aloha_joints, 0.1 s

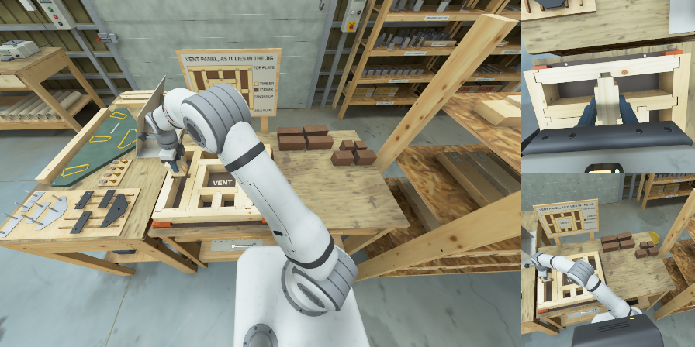R joints -46 42 80 7 53 -47, 496 486 152, 0 13 -99, 100 -2 0, 37. Torso joints 543. Base. Head -2 52. Camera -1 148 718, 62 -2 -79, -4 -100 0
[-0.808, 0.734, 1.388, 0.116, 0.926, -0.812, 0.33, 0.543, 0.000, 0.000, 0.000, -0.037, 0.907]

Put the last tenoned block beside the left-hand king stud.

[-0.813, 0.744, 1.389, 0.118, 0.913, -0.814, 0.23, 0.544, 0.000, 0.000, 0.000, -0.036, 0.905]
